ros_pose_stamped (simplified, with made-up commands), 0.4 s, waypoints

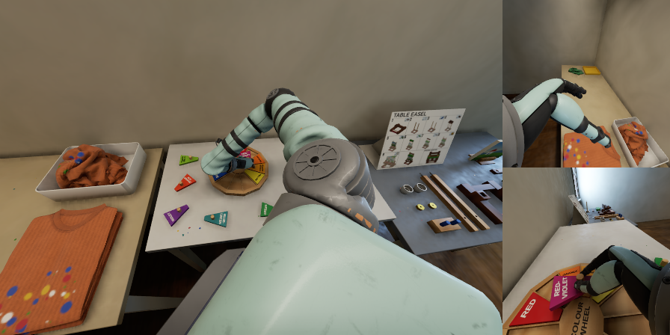R 338 -458 82, 33 -70 -64, -92 -39 -4, 4, tips 12 26 105, 13 48 106, 5 37 56. L 464 239 559, 59 -52 -61, -63 -77 5, 81, tips 13 10 103, 18 -89 104, 3 -89 105. Base. Head -54 50. Camera 62 -63 633, 34 -52 -78, -81 -58 4
right_pose: {position: {x: 0.3378, y: -0.4584, z: 0.0821}, orientation: {x: 0.752, y: -0.505, z: 0.363, w: 0.219}}
right_gripper: {position: 0.0036}
right_thumb: {thumb_x: 0.0124, thumb_y: 0.0263, thumb_z: 0.1045}
right_index: {index_x: 0.0132, index_y: 0.0481, index_z: 0.1061}
right_middle: {middle_x: 0.0052, middle_y: 0.0368, middle_z: 0.0558}
left_pose: {position: {x: 0.4645, y: 0.2394, z: 0.5590}, orientation: {x: 0.850, y: -0.291, z: 0.405, w: 0.169}}
left_gripper: {position: 0.0806}
left_thumb: {thumb_x: 0.0127, thumb_y: 0.0103, thumb_z: 0.1033}
left_index: {index_x: 0.0178, index_y: -0.0890, index_z: 0.1043}
left_middle: {middle_x: 0.0034, middle_y: -0.0895, middle_z: 0.1053}
base: {forward: 0.0000, left: 0.0000, turn_left: 0.000}
head: {pan: -0.947, tilt: 0.872}

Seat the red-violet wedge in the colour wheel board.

right_pose: {position: {x: 0.4239, y: -0.4661, z: 0.0727}, orientation: {x: 0.775, y: -0.457, z: 0.392, w: 0.193}}
right_gripper: {position: 0.0000}
right_thumb: {thumb_x: 0.0128, thumb_y: 0.0345, thumb_z: 0.1027}
right_index: {index_x: 0.0143, index_y: 0.0401, index_z: 0.1036}
right_middle: {middle_x: 0.0051, middle_y: 0.0367, middle_z: 0.0563}
left_pose: {position: {x: 0.4641, y: 0.2392, z: 0.5592}, orientation: {x: 0.850, y: -0.291, z: 0.405, w: 0.169}}
base: {forward: 0.0001, left: 0.0000, turn_left: 0.000}
head: {pan: -0.944, tilt: 0.871}
